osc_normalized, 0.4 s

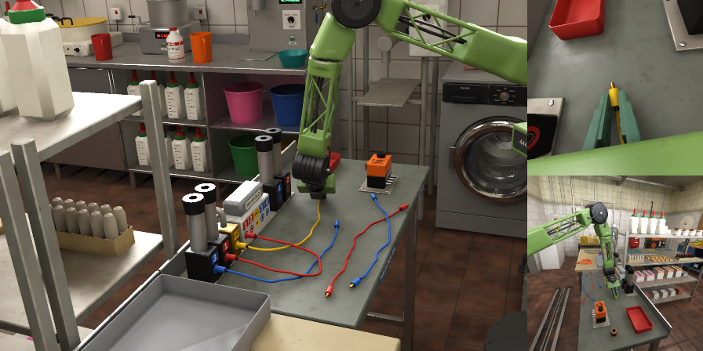R 728 -284 6, -29 -64 -71, -91 41 0, 13. Base. Camera 1205 1421 845, -16 -91 -39, -98 20 -7

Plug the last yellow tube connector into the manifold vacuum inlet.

[0.007, 0.013, 0.082, -0.002, 0.001, 0.012, 0.99, 0.000, 0.000, 0.000]
